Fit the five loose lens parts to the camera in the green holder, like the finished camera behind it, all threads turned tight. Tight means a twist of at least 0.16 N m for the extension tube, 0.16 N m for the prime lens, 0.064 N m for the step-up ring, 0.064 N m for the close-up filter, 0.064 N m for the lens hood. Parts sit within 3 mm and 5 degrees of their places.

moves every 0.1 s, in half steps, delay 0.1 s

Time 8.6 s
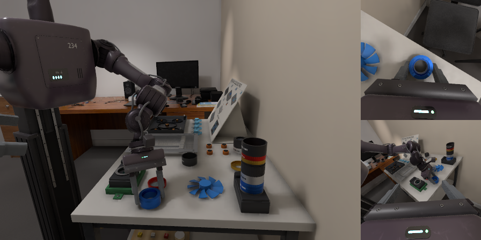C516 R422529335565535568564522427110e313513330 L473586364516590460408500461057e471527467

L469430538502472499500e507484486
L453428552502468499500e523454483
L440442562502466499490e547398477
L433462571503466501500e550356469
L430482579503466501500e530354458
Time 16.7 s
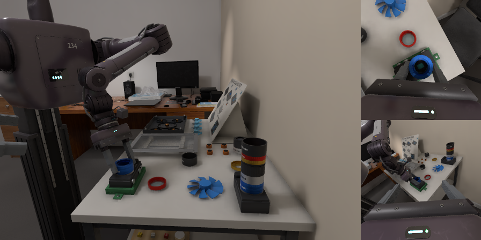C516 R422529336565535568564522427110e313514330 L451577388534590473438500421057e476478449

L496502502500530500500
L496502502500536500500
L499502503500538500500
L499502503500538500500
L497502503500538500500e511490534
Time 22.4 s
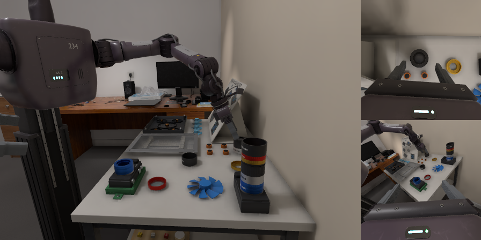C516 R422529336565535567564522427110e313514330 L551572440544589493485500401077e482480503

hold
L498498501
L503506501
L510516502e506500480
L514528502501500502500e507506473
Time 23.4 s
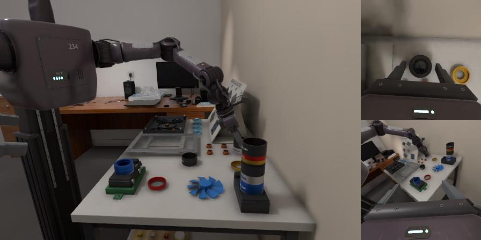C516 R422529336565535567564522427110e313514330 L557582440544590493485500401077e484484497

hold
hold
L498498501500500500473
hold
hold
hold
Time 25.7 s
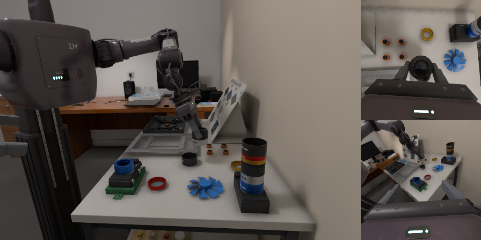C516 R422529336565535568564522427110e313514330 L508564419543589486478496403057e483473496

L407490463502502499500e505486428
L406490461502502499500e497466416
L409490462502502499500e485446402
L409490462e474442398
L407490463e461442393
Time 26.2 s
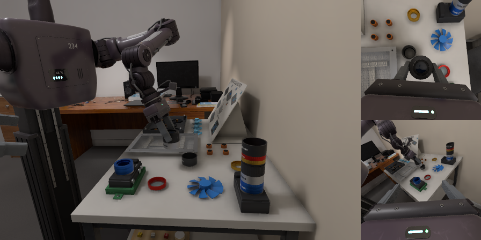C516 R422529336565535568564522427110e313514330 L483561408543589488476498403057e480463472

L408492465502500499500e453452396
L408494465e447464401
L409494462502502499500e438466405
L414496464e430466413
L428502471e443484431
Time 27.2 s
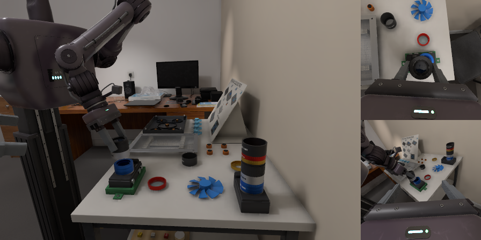C516 R422529336565535568564522427110e313514330 L448561393543589489475500403057e459451438

L506498493
L512500482
L514504478
L512504482
L507504490
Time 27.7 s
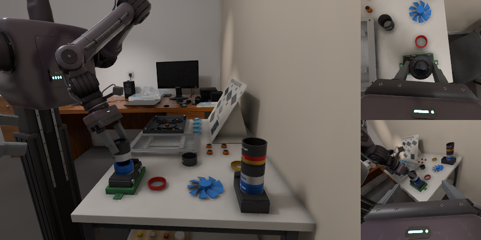C516 R422529335565535568564522427110e313514330 L450562389544589489475501403057e459453437

L501504497498500501500
L499506503
L499506503
L499506503
L499504503
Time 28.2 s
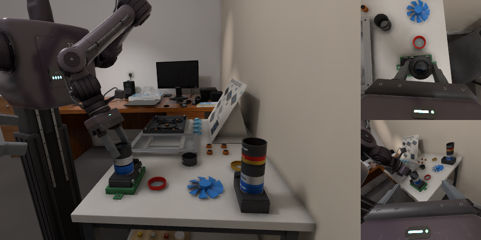C516 R422529336565535567564522427110e313514330 L451564388543590489475500403057e459454437

hold
hold
L499500503500510500500
L499500503500522500500
L498500501500530500500
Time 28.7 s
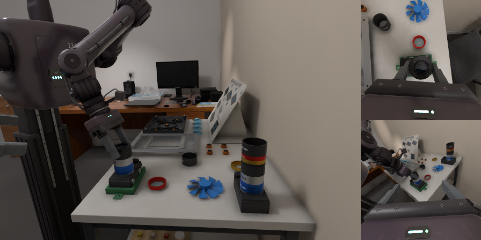C516 R422529335565535568564522427110e313514330 L451564388542590486470500405057e460454438

L498500501500534500500
L498500501500538500500
L498500501500538500500e511488526
L498500501500538500500
L498500501500538500500
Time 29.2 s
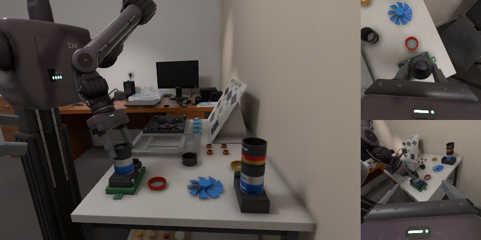C516 R422529336565535568564522427110e313513330 L451564387535590473440500420057e464450446

L498500501500538500500
L498500501500536500500
L498500501500536500500
L498498501500538500500e513494534
L496498502500538500500
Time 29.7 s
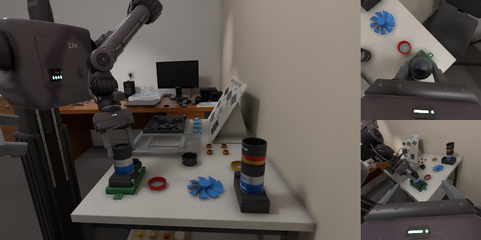C516 R422529336565535568564522427110e313514330 L451564387524590462415500447057e469449455

L496498502500538500500
L497498503500538500500
L497498503500540500500
L496498502500540500500e521516537
L496498502500540500500e523524538
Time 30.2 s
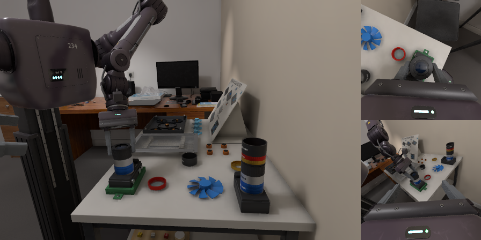C516 R422529335565535568564522427110e313514330 L450564387509590457402500480058e473450464

L497498503498542501500e528532542
L497498503498540501500e523530536
L497498503498534501504e517526528
L497498503500526500500e514526522
L498498501500516500500
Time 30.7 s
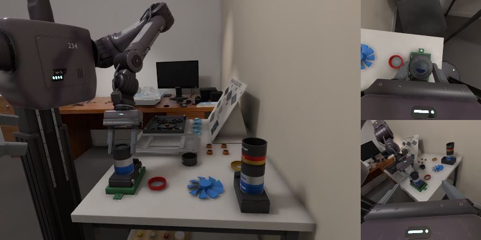C516 R422529336565535568564522427110e313514330 L450564387495590456401500512058e478457473

hold
L499498503498506501500
hold
hold
hold
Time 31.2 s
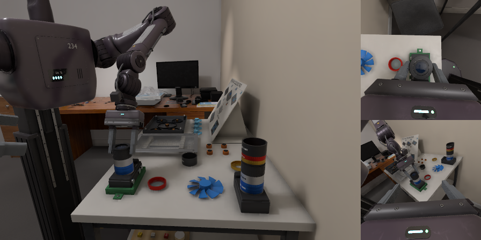C516 R422529336565535568564522427110e313514330 L450564387493589456401500516057e479458474

hold
L499498503500500500521
hold
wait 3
L499500503
L499494503500498500500
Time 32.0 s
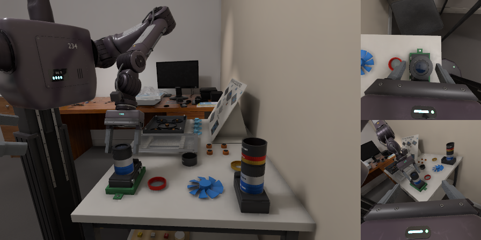C516 R422529336565535568564522427110e313514330 L450564387493589456401500516078e479458474

L504470505503490501500
L512444508503480503500
L535438515505472502500
L561450523505468502500
L585478528505466502500
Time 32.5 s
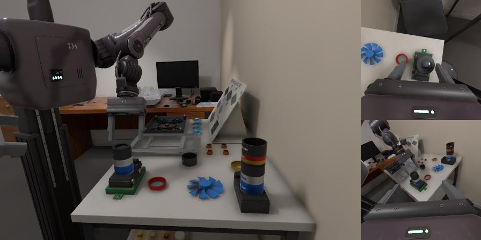C516 R421529336565535568564522427110e313514330 L460552390501591458400498493078e476451482

L600506532504468500500
L604524532502472499500e506516524
L603532529502474499500e514532522
L601534525502474499500e520546520
L603534524501472497500e520550520
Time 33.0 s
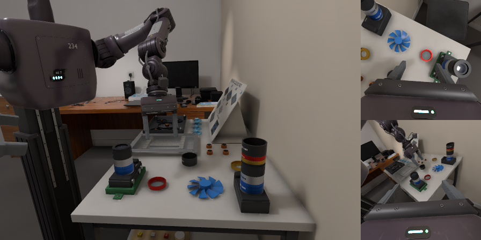C516 R422529336565535567564522427110e313514330 L486558397510592462405498469078e479458490

L602532522499470498500e517552514
L604532521499470498500e517558508
L602534522500472496500e513550501
L602536522499472494500e509534491
L601536520497472493500
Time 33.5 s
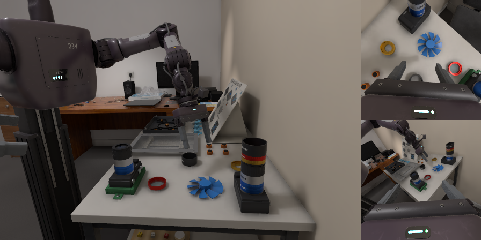C516 R422529336565535567564522427110e313514330 L515568403523591467417500444078e483471492

L599538521498472495500
L598544522498472495500e509550481
L593546522496472495500e508560483
L570546519494476496500e505550482
L545538513495484498500e503534481
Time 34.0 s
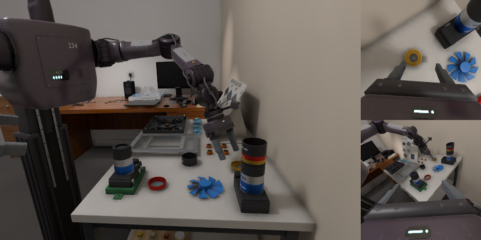C516 R422529336565535567564522427110e313514330 L540581408534589471434501425078e485483487

L522520505497492499500e502520484
Le500508491
L498498501
hold
hold
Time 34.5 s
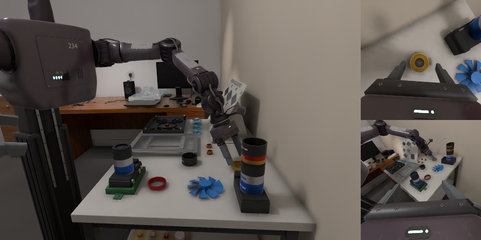C516 R422529336565535568564522427110e313514330 L543583408535589471437500422078e485486486

L503506503
L506514504
L507520501
L508522499
L507518497
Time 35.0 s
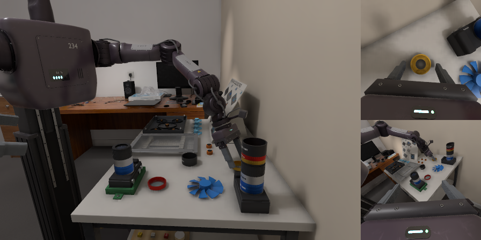C516 R422529336565535567564522427110e313514330 L545588408535589471437500422078e485489484

L505510496
L502504499
L499500503
hold
L499498503500498500474
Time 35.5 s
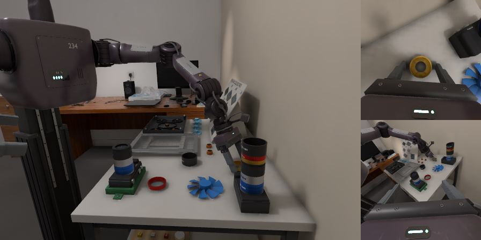C516 R422529336565535568564522427110e313514330 L546589407535589471437500422078e485490482

hold
hold
hold
hold
hold
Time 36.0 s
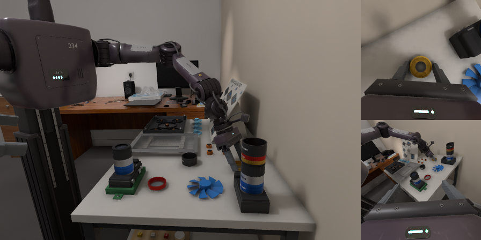C516 R422529336565535568564522427110e313514330 L546589407536589472438500422057e485490482

hold
hold
L499498503498502501495
hold
L499498503500500500500
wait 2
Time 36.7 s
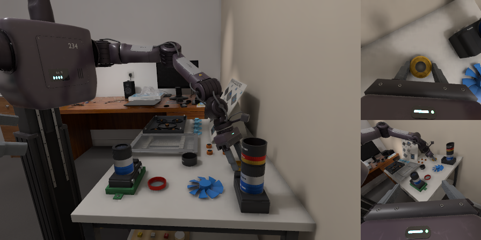C516 R422529336565535568564522427110e313514330 L546589407535589471437500422057e485490482

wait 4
L497498503
hold
hold
hold
L487474501
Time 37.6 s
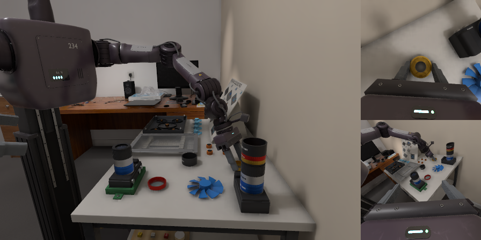C516 R422529336565535568564522427110e313514330 L546589407535589471437500422056e485490482

L473448499500502500500
L452436495
L429440492500502500500e497458523
L418444488500504500500
L414450488
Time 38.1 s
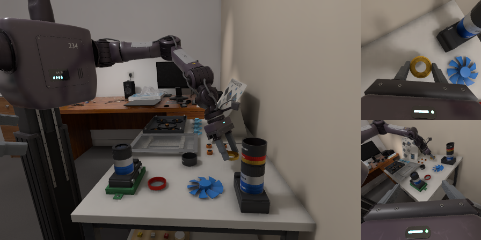C516 R422529336565535568564522427110e313514330 L533576406535589471436500423056e485480490

L411454487501502502500
L409456488501502502500
L411456487501502502500
L409456488501504502500
L407460487e497476484
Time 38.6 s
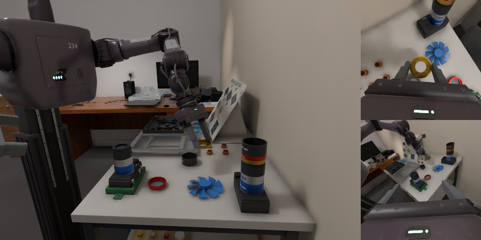C516 R422529336565535568564522427110e313514330 L509563401534589470434500425056e484473492

L407468487500502500500e497476475
L405474488e498480466
L402478487e499482463
L401482485498502501500e497484453
L401484485
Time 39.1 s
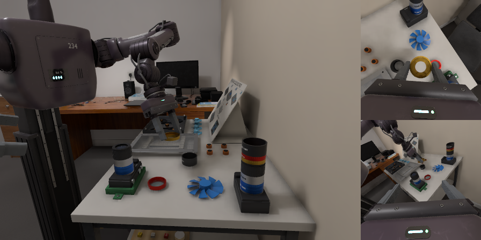C516 R422529336565535568564522427110e313514330 L482555397533589469433500426056e483467483

L402486487500502500500
L407490487500504500500
L423498489500504500500
L445504494500504500500e484484450
L471504498e487482471
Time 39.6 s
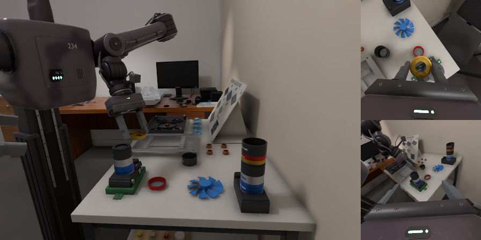C516 R422529335565535568564522427110e313514330 L458553393533589468430500428056e479463466

hold
hold
hold
L499500503
hold
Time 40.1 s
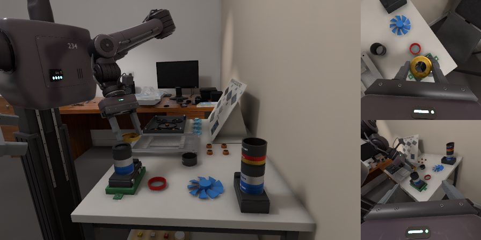C516 R422529336565535568564522427110e313514330 L456554393532589468430500429056e479462465

L496498500
L489498494
L484500488
L480502485e487494466
L480502485e483486466
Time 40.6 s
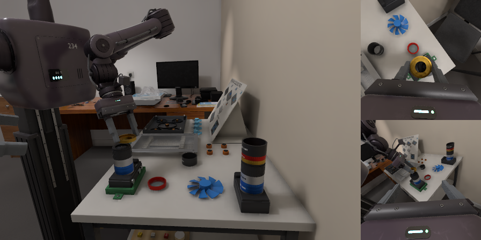C516 R422529336565535568564522427110e313514330 L453554390532589468430500429056e477462460

L483502486e483482472
L488504492e487490480
L495506498e492498486
L498508501e499504492
L499506503
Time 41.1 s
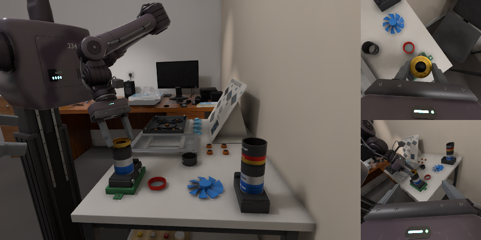C516 R422529336565535568564522427110e313514330 L451556387532589468430500429056e474459455

L499506503
L498506501
hold
L499500503500500500500
hold
hold
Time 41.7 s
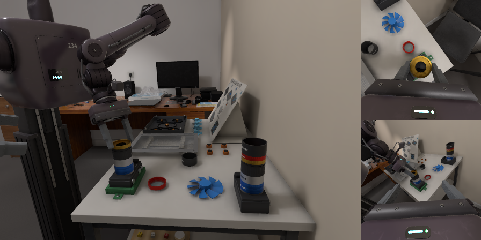C516 R422529336565535568564522427110e313513330 L451557387532589468430500429057e475460455

L499500503500500500512
hold
hold
hold
L499500503502496505500
L497498503508488514500
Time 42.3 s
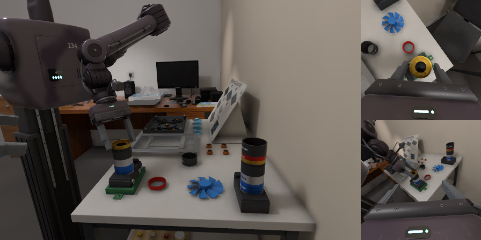C516 R422529336565535568564522427110e313513330 L451558387531590469431499428069e475460455

L498498505513482518500
L500498504513480520500
L500498504513480520500
L497498503513480520500e498502495
L495500504513480520500e491490491
